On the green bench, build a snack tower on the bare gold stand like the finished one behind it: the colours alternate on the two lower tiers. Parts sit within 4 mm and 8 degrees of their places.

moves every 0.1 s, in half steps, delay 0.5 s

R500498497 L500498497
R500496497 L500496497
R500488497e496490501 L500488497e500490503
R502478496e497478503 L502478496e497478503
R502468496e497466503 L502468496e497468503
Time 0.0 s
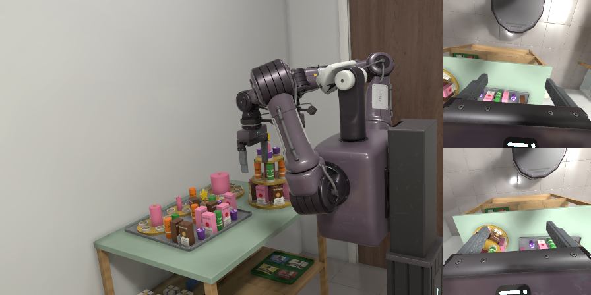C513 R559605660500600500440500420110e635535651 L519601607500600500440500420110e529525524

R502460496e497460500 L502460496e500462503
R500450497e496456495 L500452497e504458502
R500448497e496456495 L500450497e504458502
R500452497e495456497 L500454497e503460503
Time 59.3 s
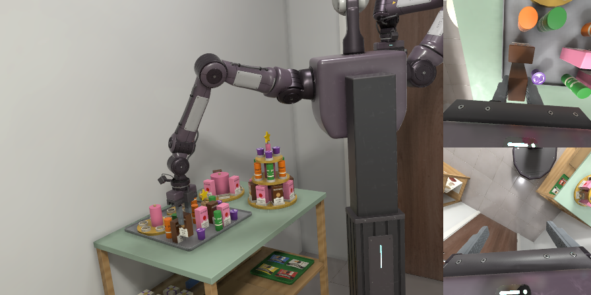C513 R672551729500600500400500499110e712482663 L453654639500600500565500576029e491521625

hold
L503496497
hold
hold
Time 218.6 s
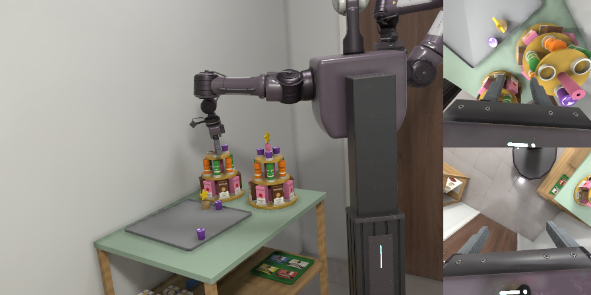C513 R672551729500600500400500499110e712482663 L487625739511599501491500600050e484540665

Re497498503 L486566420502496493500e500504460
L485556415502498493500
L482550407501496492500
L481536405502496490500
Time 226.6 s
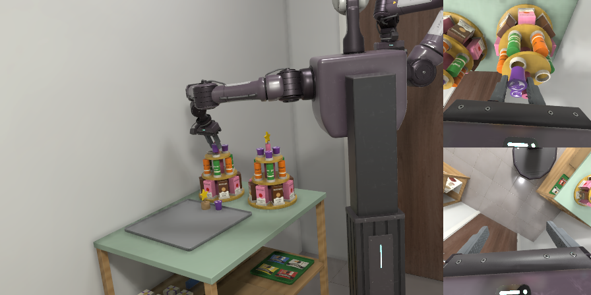C513 R672550729500600500400500499110e712481662 L485619759527591531426499567034e484546665

L503506497
L503508497
L503508497
L502508496
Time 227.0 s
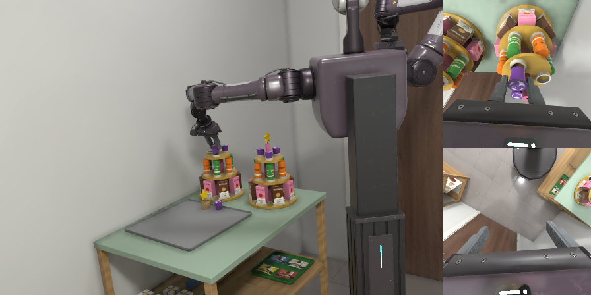C513 R673551729500600500400500499110e712481662 L485619759527591531426499567034e484546665

L503508497500500500500
L502508499
L502506499
hold
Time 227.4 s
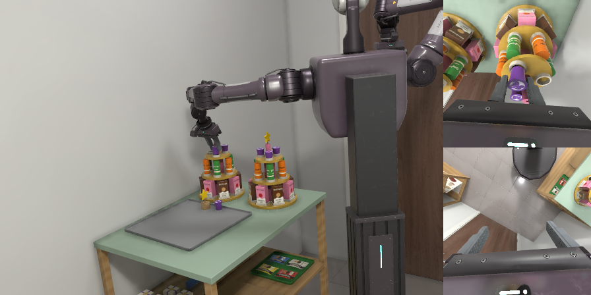C513 R672550729500600500400500499110e712481662 L485621759527591531426499567034e484546666

hold
L502498496
L502498496500500500511
hold
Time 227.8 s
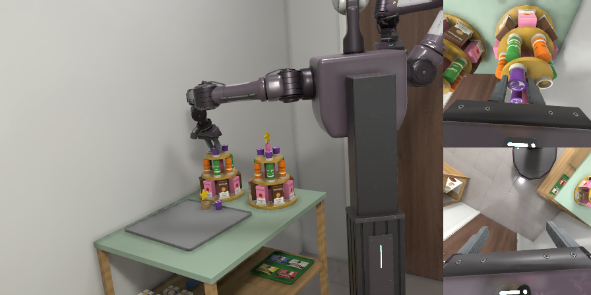C513 R673551729500600500400500499110e712481662 L485623759527591531426500567034e484547666

hold
hold
hold
hold
hold
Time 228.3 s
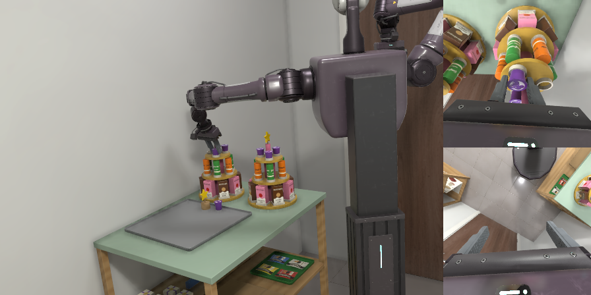C513 R673551729500600500400500499110e712481662 L485623759527591531426500567034e484547666

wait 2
L503474497
L503448497
L502432496500498500500
L503432492498494501500
L500458482497482503500
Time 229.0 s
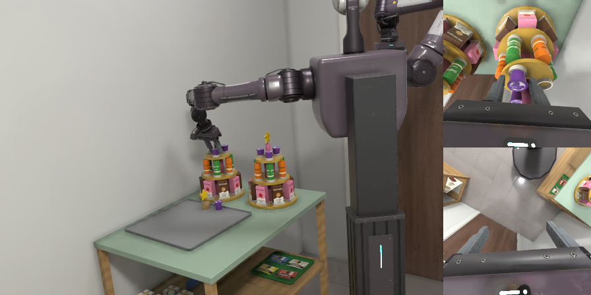C513 R672551729500600500400500499110e712481662 L485623759527591531426500567045e484547666

L498490473497472503509
L498514467496468501500
L498526464496466501500
L497536463495464504500
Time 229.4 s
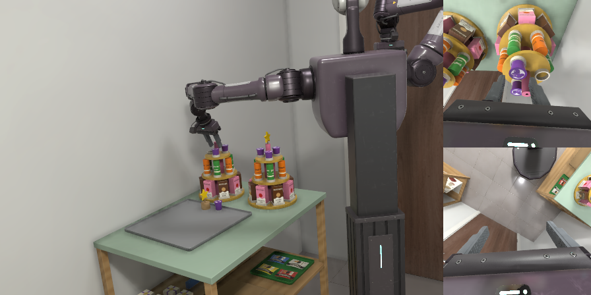C513 R672551729500600500400500499110e712481662 L485614759527591531425500567045e484545665

L498540462494464502500
L500542463496464501500e499500474
L498546462496464501500e499502477
L497548463496464501500e500500482
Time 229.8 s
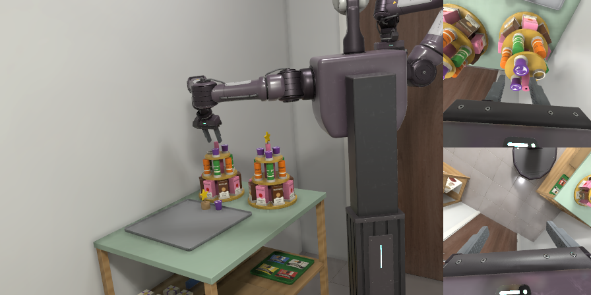C513 R673550729500600500400500499110e712481662 L484610754520593533414500552047e483543658

L497548463496464501500e499500487
L498552462494464500500
L500552463494464500500
L500554460494464500500
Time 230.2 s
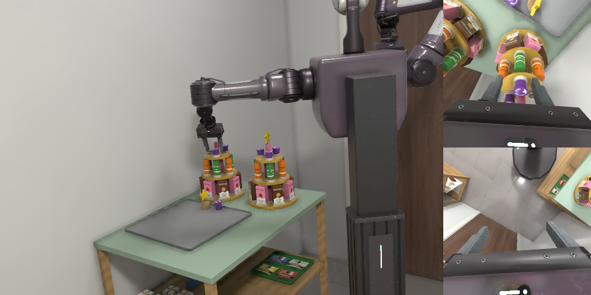C513 R673551729500600500400500499110e712482662 L483621745507594533403500523054e483542649

L498554462496464498500
L498556462496466498500
L499560459494466500500
L500560460496464498500
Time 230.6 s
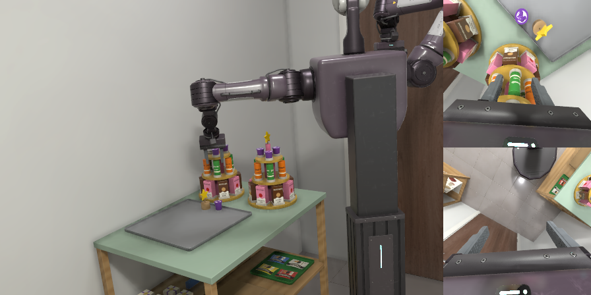C513 R672550729500600500400500499110e712482662 L482631738499595530400500498054e483542646

L500560463496464498500
L500556466496468498500
L501548470496474498500
L500532479499482498500
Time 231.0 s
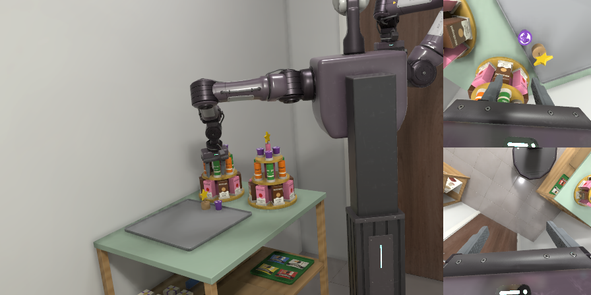C513 R673551729500600500400500499110e712482662 L481644730493597525404500471054e483542646

L501520486499488498500
hold
hold
L503498497
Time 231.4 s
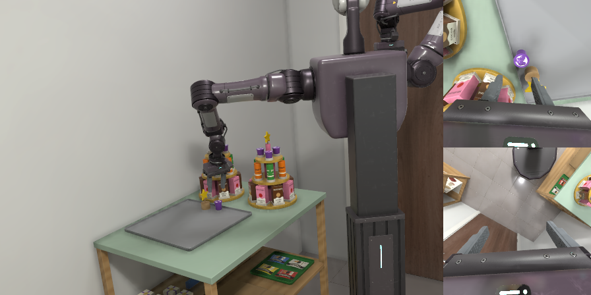C513 R672551729500600500400500499110e712482663 L481659721488598518417500445054e482544651

hold
L500500497
L502512499
L502524499
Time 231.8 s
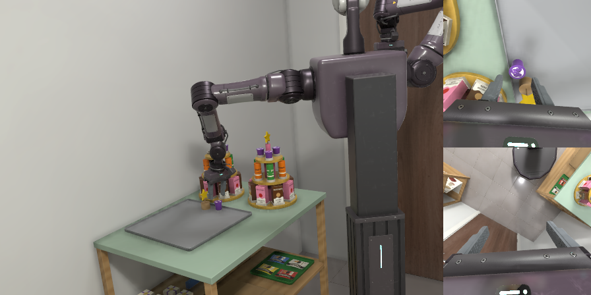C513 R672550729500600500400500499110e712482662 L480663719487598516421500439054e482545652

L502532499
L502534499
L503528497
L502516499501500502478
L502508499
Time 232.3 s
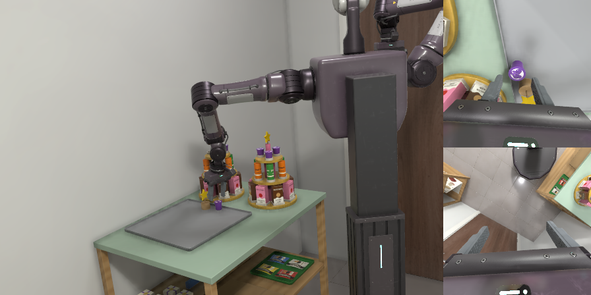C513 R673550729500600500400500499110e712482662 L481665719487598516421500439054e482545653

hold
hold
hold
hold
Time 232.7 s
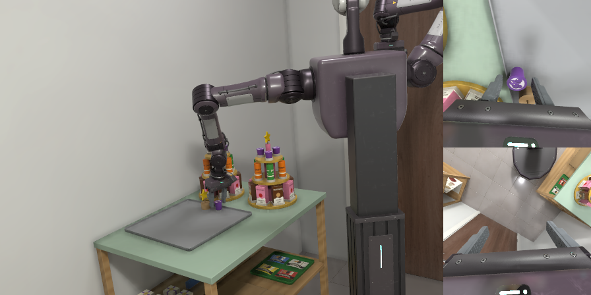C513 R672551729500600500400500499110e712482663 L480672719487598516421500439054e483548657

hold
L502498499500500500496
hold
hold
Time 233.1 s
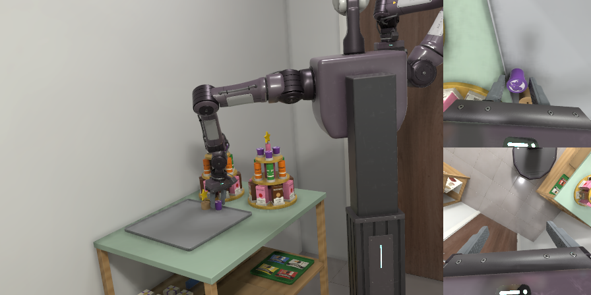C513 R673550729500600500400500499110e712482662 L480673719487598516421500439037e483549657

L503476497
L503456497
L502456499
L502468499
L502482499
hold
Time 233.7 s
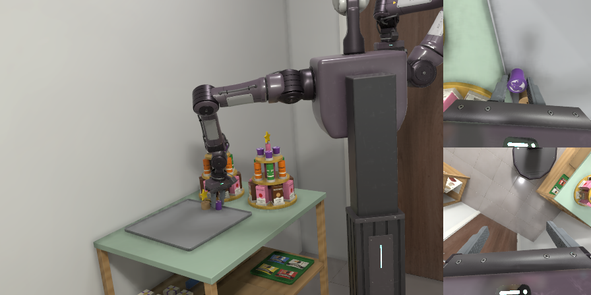C513 R672551729500600500400500499110e712482662 L481671719487598516421500439034e483548656

L502498499
hold
L503494497
L503474497
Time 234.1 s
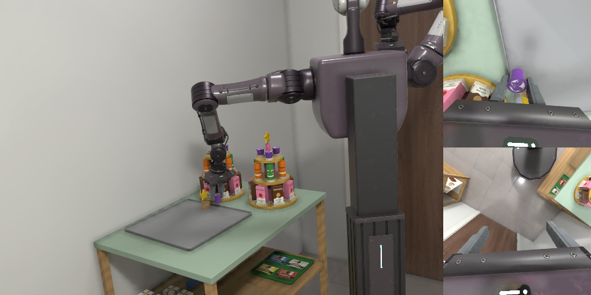C513 R673550729500600500400500499110e712482662 L480664719487598516421500439034e482545653

L498450501
L489428515500504500500
L481414533500510500500
L474414546500514500500
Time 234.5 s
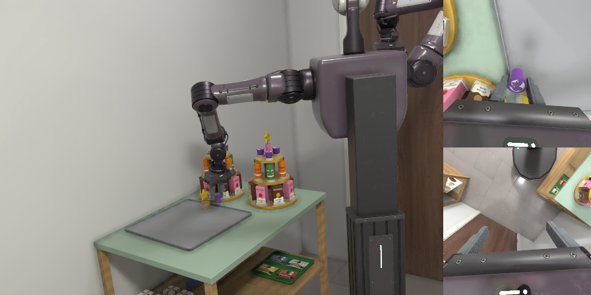C513 R672551729500600500400500499110e712482663 L480664719487598516421500439034e482545653

L469418556500516500500
L473420563500518500500
L477420565500518500500
L483420565500518500500
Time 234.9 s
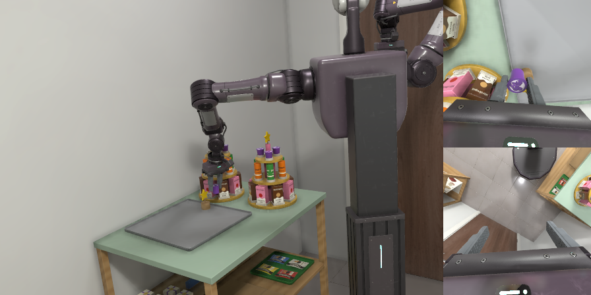C513 R673550729500600500400500499110e712482662 L479652722487598517419500441034e483543648

L488420566500518500500
L495422568500518500500
L502426572498520501500e509500577
L509434577500520503500e515492585
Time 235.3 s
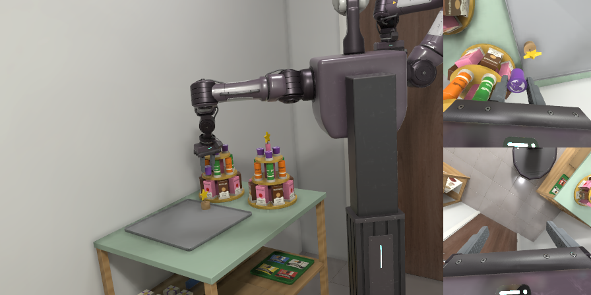C513 R672551729500600500400500499110e712482663 L472634735490598518413500451034e482543651

Re498500504 L516440579501520502500e522478584
L523454575500520500500e528472581
L525464571501520502500e533472580
L525494553501514502500e527484559
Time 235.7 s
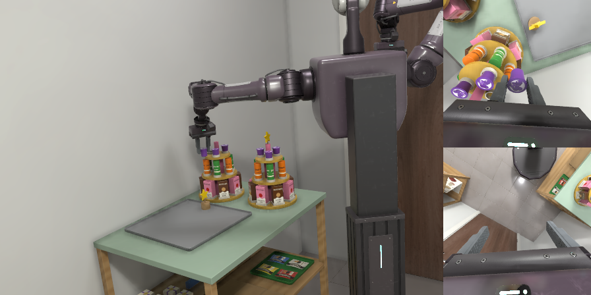C513 R672550729500600500400500499110e712482662 L470615752494598519406501466034e484545666

L519522534501510502500e519496537
L512546516e513502524
L505560503e505506509
L502552499
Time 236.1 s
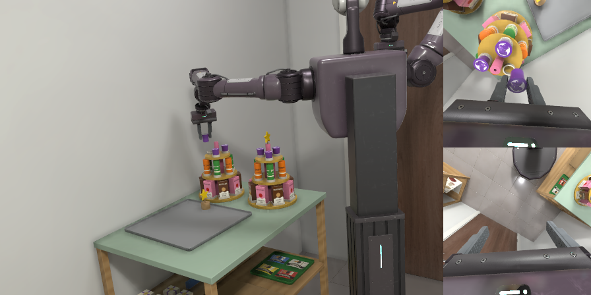C513 R673551729500600500400500499110e712482662 L474606768496598520402501480034e488541680

L502532496
L503514497
hold
hold
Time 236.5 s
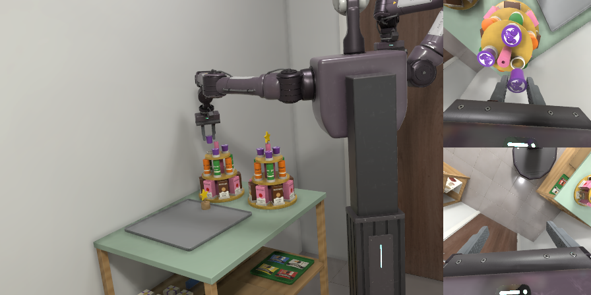C513 R672551729500600500400500499110e712482662 L477615775497598520401500486034e492539688

hold
hold
L502498496
L502500496
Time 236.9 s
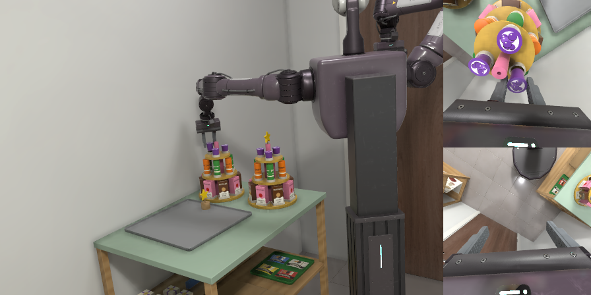C513 R672550729500600500400500499110e712482662 L477620775497598521401500486034e492541688

L502502496
L503504497
L503506497
L503508497
L503508497
L503508497
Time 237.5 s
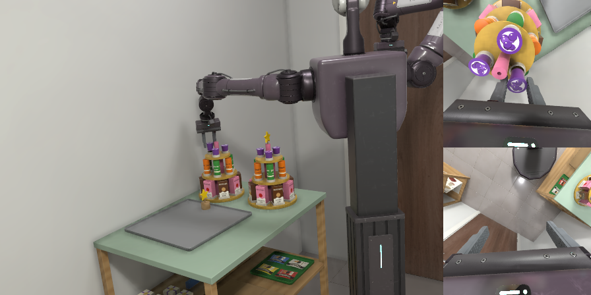C513 R672550729500600500400500499110e712482662 L477620775497598521401500486034e492541688

L503508497
L502504496
L502500496
hold
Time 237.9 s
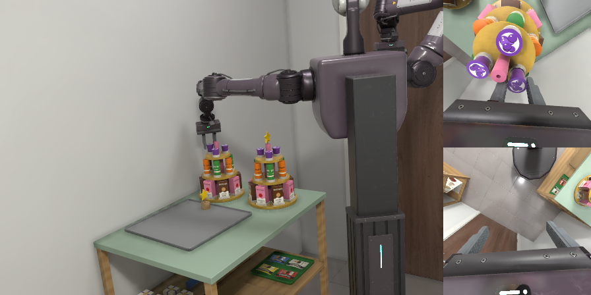C513 R673551729500600500400500499110e712482662 L477622775497598521401500486034e492542688

hold
hold
L502498499
L502498499500500500511
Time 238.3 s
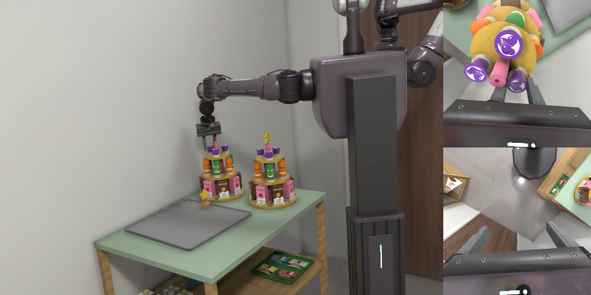C513 R672551729500600500400500499110e712482662 L477624775497598521401500486034e492542688

L503498497
hold
hold
hold
hold
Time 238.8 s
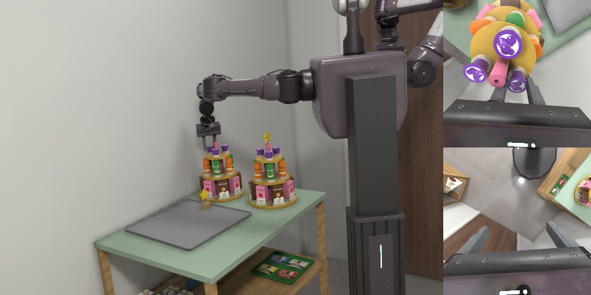C513 R673550729500600500400500499110e712482662 L477624775497598521401500486034e492542688

hold
hold
hold
hold
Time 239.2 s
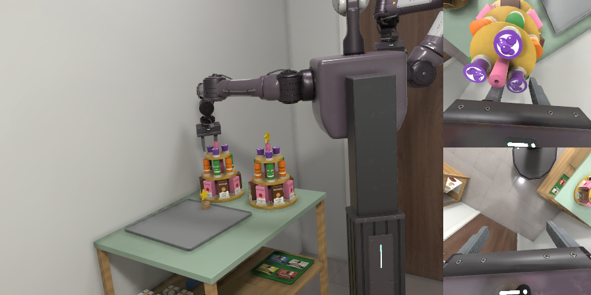C513 R672551729500600500400500499110e712482662 L477624775497598521401500486045e492542688

L503496497
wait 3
L502472496
L502446496
L502430493500502500500
L501432483497506500500e502470499
L498454462494516500500e495468485
L493482440494524500487e485480465
L488510423492530499500
L488528413490534501500
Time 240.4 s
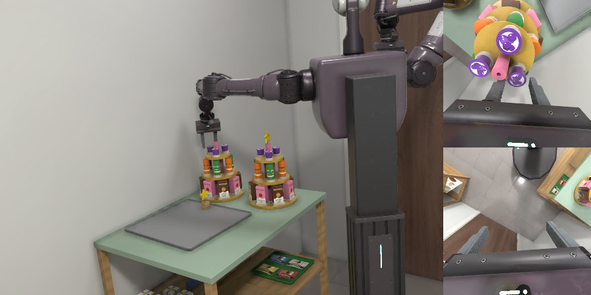C513 R672551729500600500400500499110e712482662 L477616774497598521401500486045e491540687

L486546411489536502500
L488560413489536502500
L490572421491534502500
L490582424491530502500
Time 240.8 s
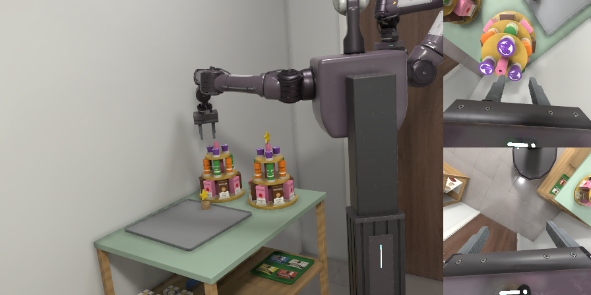C513 R673551729500600500400500499110e712482662 L476609767500598518400500497045e489535682

L490586427491528502500
L489584433493528504500
L490578440495526504500
L491566447495522504500
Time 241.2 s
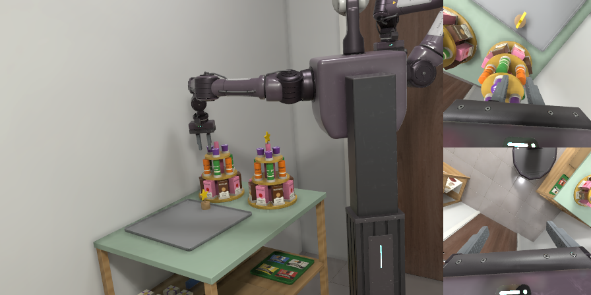C513 R672550729500600500400500499110e712482662 L472621746503600509404500527032e484541668

L494546460497516503500
L497526476498510501500
L499512487
hold
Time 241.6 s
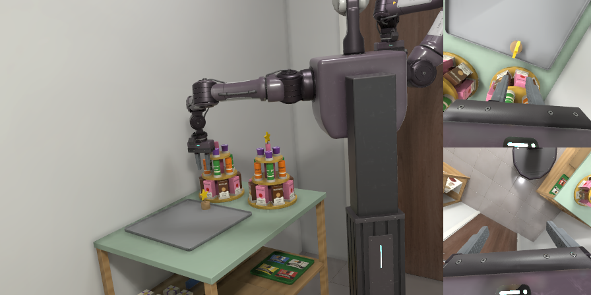C513 R673550729500600500400500499110e712482662 L469638733502600503411500545032e483544662

hold
hold
L502500499500504500500
L500506500500510500500
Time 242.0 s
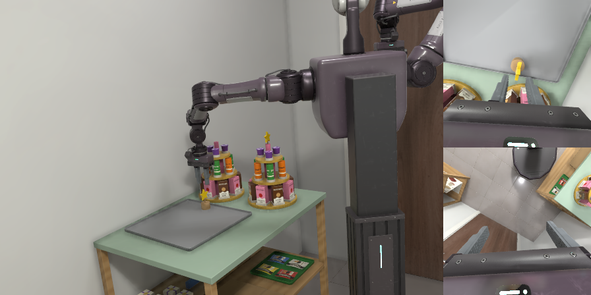C513 R672550729500600500400500499110e712482662 L467649724500600500418500557032e483546660

L501528502500510500500
L501550502
L502556499
L503550497
L503534497
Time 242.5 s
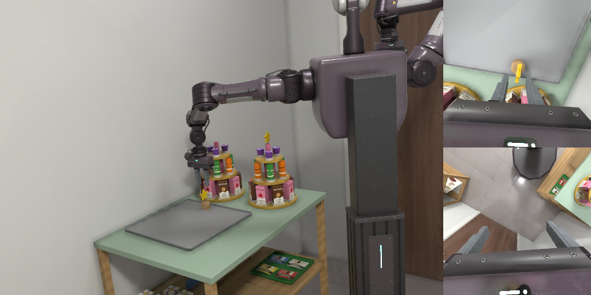C513 R672551729500600500400500499110e712482662 L467650724500600500418500558032e483546660

L502520496501500502475
L503510497
L502502499
hold
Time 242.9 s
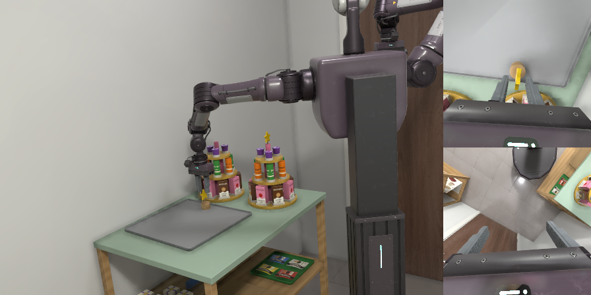C513 R672551729500600500400500499110e712482662 L467661724501600499421501561032e484548667

L502498499
hold
hold
hold
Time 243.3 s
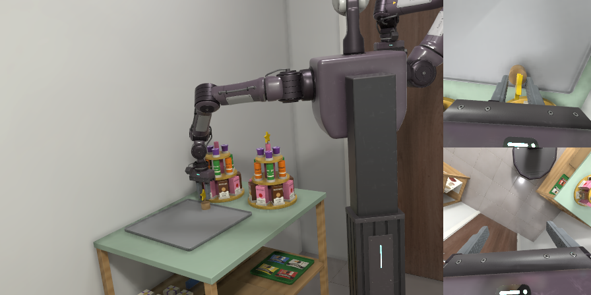C513 R672550729500600500400500499110e712482662 L467665724500600500421500561032e484548668

L503498497500500500497
L503498497500500500504
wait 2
L502476499
L502452499
L502436499
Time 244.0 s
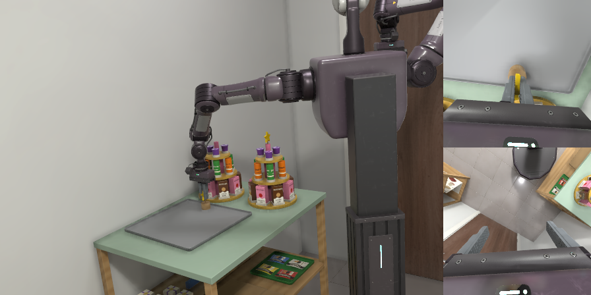C513 R672551729500600500400500499110e712482662 L467665724500600500421500561008e484548668

L503434497
L502446496
L502464499
L502484499
hold
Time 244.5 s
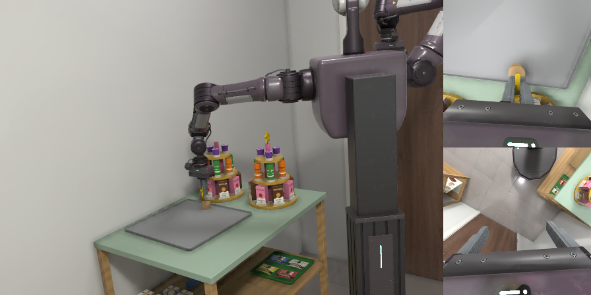C513 R672551729500600500400500499110e712482662 L467657724500600500421500561008e483547663

L502498499
hold
L503494500
L508478509
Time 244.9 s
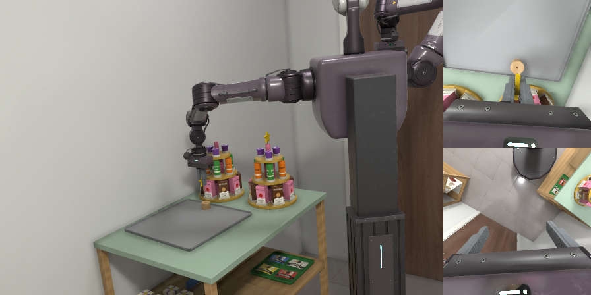C513 R673550729500600500400500499110e712482662 L467649724500600500421500561008e483546660

L513458521
L516438534
L520420544
L522412547
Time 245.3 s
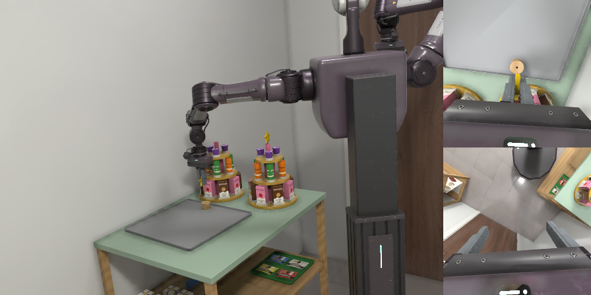C513 R672550729500600500400500499110e712482662 L467649724500600500421500561008e483546660

L522414547e509478540
Re501496507 L520424541e508472543
Re500500506 L517438535e511462540
L515442532e514454541
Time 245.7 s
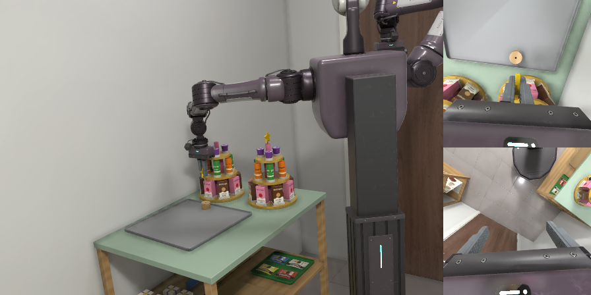C513 R672550729500600500400500499110e712482662 L470636732500600500421500562008e483544662

L517430538e520440544
L521420548e529432554
L527420561e539434567
L532430567e547446576
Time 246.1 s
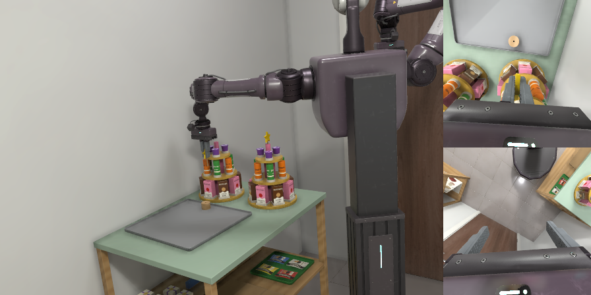C513 R673551729500600500400500499110e712482663 L474620741500600500421500561008e485539670

L531450566e549462574
L527468559
L521488543
L514504525
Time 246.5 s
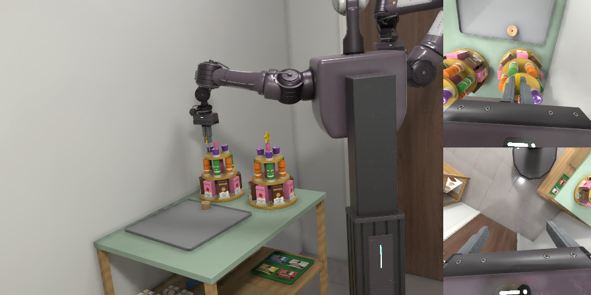C513 R672550729500600500400500499110e712482663 L477606750500600500421500561008e488528677

L505514509
L502518499
L502514496
L503504497500498500500
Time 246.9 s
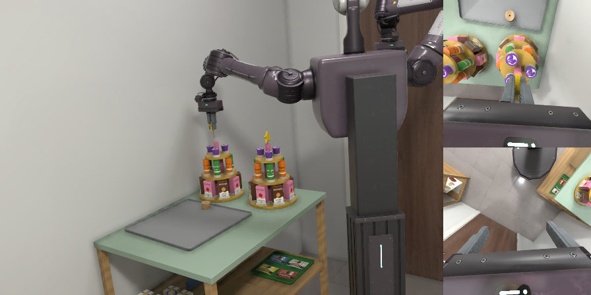C513 R673551729500600500400500499110e712482663 L484597766500600500421500561008e500519693

hold
hold
L502486496
L502474496
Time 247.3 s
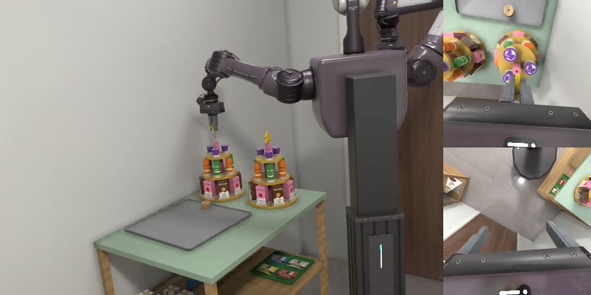C513 R672550729500600500400500499110e712482662 L484600767500600500421500561008e500521695

L502472496
L503480497
L503488497
hold
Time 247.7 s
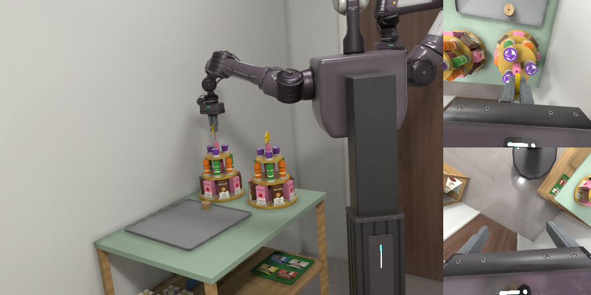C513 R673551729500600500400500499110e712482663 L484600767500600500421500561008e500521695

hold
hold
hold
L502502496497500503500
